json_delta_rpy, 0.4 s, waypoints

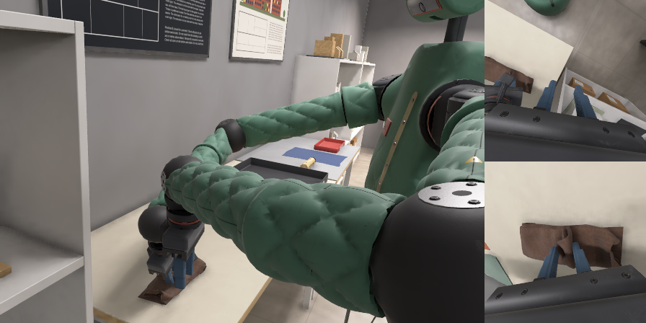R 687 66 33, -10 -41 -91, 22 88 -42, 28. L 613 292 185, -1 -6 -100, 13 99 -6, 35. Base. Camera 494 932 618, 3 -96 -28, -99 -6 8

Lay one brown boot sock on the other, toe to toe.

{"right": {"position": {"x": 0.8, "y": 1.1, "z": 1.7}, "rotation": {"roll": 0.0, "pitch": 0.0, "yaw": 0.1}, "grip": 0.62}, "left": {"position": {"x": 0.0, "y": -0.1, "z": 0.0}, "rotation": {"roll": 0.1, "pitch": -0.1, "yaw": 0.1}}, "base": {"forward": 0.1, "left": -0.1, "turn_left": 0.0}}
